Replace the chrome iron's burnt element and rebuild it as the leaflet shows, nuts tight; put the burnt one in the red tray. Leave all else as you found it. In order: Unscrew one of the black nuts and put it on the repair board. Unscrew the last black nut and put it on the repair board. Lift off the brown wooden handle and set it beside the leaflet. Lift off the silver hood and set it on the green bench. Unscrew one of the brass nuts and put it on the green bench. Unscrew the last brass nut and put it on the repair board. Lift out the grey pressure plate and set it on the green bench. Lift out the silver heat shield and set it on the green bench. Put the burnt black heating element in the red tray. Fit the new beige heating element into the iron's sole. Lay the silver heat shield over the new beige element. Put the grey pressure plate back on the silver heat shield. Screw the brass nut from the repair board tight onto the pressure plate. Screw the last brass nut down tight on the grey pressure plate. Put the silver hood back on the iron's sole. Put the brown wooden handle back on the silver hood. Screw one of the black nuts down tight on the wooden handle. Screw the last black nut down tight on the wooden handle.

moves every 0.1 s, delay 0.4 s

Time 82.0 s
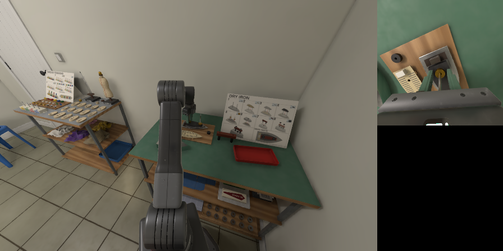C536 R502636451500600500564500577034e486545366

R500499499500555500500
R500499499500555500500
R499500499500555500500
R499499499500555500500
R500499499500555500500
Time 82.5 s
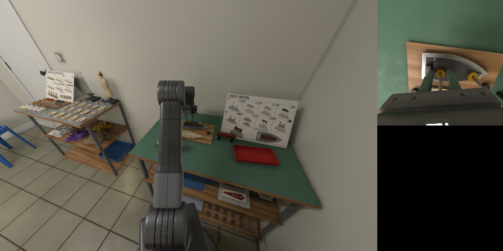C536 R502636451500600500599500483034e486545365

R500499499500554499500
R500499499500546499500
R499499499501535500466
R500499499501520500500
hold
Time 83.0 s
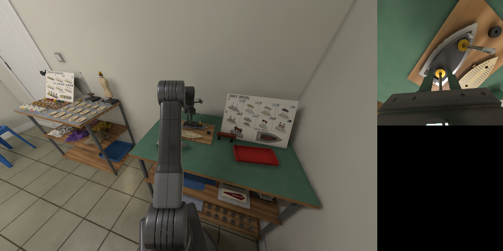C536 R502636451500600500534500406034e486545366

R499499499
hold
hold
hold
hold
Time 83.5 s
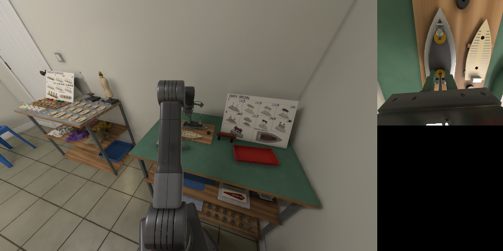C536 R502636451500600500481500402023e486545365

R499499499500486500500
R499499499500470500500
R499499499500458500500
R499499499500450500500
R499499499500446500500
R499499499500445500500
R499499499500445500500
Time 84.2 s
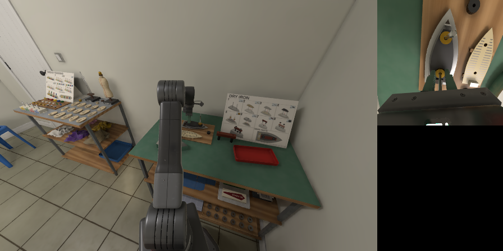C536 R502636451500600500503500400022e486545365

R499499499500444500500
R499499499500444500500
R499499499500445500500
R499499499500445500500
R499499499500445500500
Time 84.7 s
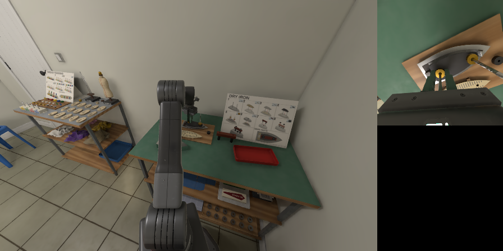C536 R502636451500600500586500449022e486545365

R500499499500445500500
R500499499500445500500
R500499499500445500500
R500499499500445500500
R500499499500445500500
